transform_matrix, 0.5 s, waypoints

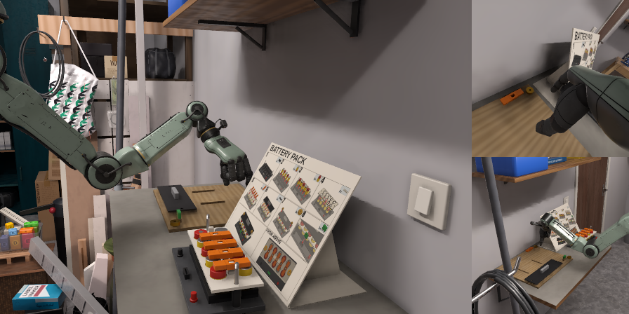R 604 -427 119, 17 -10 -98, -30 -95 4, 57, tips 19 4 149, 20 108 150, 8 53 89, -13 48 79. Base. Camera -422 -1006 453, 85 49 -20, 50 -87 2
matrix: 0.941 -0.296 0.166 0.604 -0.283 -0.954 -0.097 -0.427 0.187 0.044 -0.981 0.119; gripper: 0.057; thumb: 0.019 0.004 0.149; index: 0.020 0.108 0.150; middle: 0.008 0.053 0.089; ring: -0.013 0.048 0.079
base: 0.000 0.000 0.000

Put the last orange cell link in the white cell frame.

matrix: 0.837 -0.492 0.240 0.678 -0.469 -0.871 -0.149 -0.468 0.282 0.012 -0.959 0.112; middle: 0.008 0.053 0.090
